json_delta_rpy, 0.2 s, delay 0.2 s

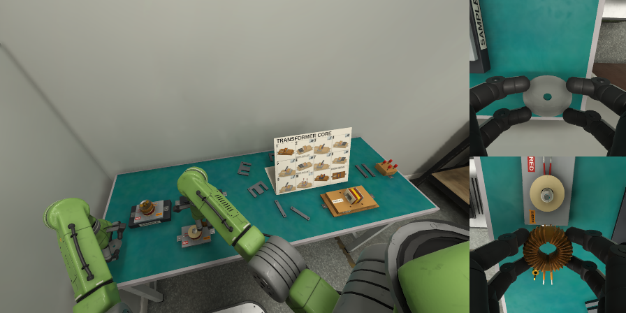R 453 37 128, 0 -1 -100, 100 6 0, 38, tips 19 -27 146, 18 27 146, -18 28 146, -18 -28 146. L 416 362 128, 0 -1 -100, -100 -1 0, 34, tips 19 25 130, 18 -25 131, -18 -25 131, -18 25 130. Base. Head -12 46. Camera 112 -15 823, 68 -15 -72, -21 -98 0

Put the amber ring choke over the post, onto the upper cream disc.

{"right": {"position": {"x": -0.1, "y": 0.9, "z": -0.3}, "grip": 0.19}, "left": {"position": {"x": -0.3, "y": -0.3, "z": -0.5}, "grip": 0.15}}
